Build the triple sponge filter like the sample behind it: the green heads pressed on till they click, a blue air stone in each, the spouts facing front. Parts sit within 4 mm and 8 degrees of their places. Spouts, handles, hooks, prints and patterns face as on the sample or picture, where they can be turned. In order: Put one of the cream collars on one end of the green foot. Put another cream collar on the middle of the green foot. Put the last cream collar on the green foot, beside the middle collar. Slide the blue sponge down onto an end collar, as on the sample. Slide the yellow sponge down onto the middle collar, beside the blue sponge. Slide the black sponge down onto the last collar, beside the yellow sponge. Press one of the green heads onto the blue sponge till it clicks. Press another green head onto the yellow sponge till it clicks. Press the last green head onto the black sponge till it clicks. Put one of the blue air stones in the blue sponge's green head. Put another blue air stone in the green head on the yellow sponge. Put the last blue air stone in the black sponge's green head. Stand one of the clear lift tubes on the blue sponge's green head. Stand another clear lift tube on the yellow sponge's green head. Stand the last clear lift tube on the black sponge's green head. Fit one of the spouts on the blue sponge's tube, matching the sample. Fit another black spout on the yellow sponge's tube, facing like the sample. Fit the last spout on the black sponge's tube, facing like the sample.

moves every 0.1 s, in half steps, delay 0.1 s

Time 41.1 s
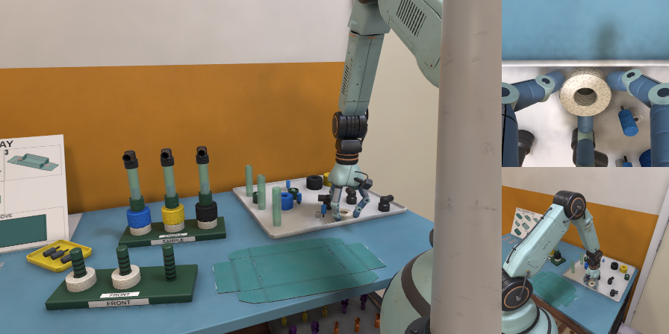C517 R560599451499600500402500518046t500469647i527516647m473516646e563459412

Rm514492495
hold
hold
R500486500
R497472499
R494452496499502498500
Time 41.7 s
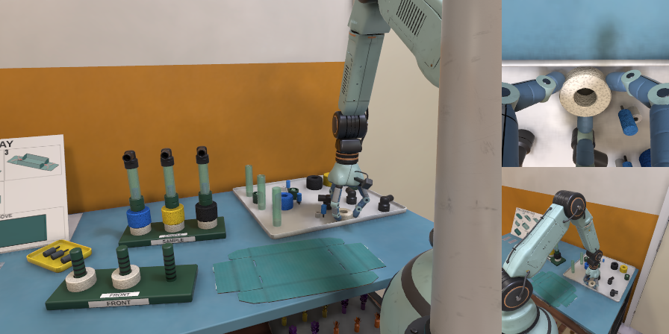C517 R560597451499600500402500518046t500469646i526516646m473515646e563457410

R486438490499504498500
R467428478500504500500
R450428467498506501500
R435434459498506501500
R428444453498506501500
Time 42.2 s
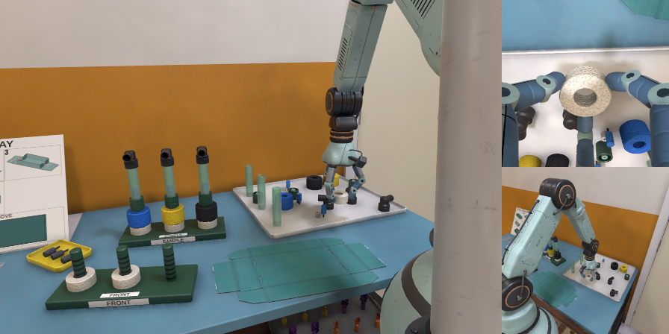C517 R551580446500600499403500523046t500469646i526516646m473515646e559444396

R423454449498506501500i487491495m514493495
R421462449500506500500
R418468448500506500500
R415472445498506501500
R415476445498506501500
